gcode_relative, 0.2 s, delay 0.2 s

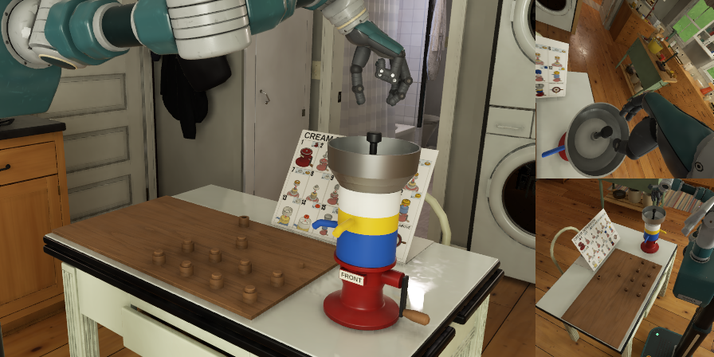R 414 -580 1209, -2 -1 -100, 65 -76 0, 42, tips 14 18 124, 24 75 126, 6 75 125, -10 40 59, -21 40 54. Camera -517 -962 1329, 80 53 -27, 56 -83 2

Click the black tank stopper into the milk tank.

G91 G1 X0.3 Y0.1 Z6.8 A0.0 B0.0 C0.0 S60.6
M100 (ring) 0.0 0.1 1.0
M100 (little) 0.4 -0.8 1.8
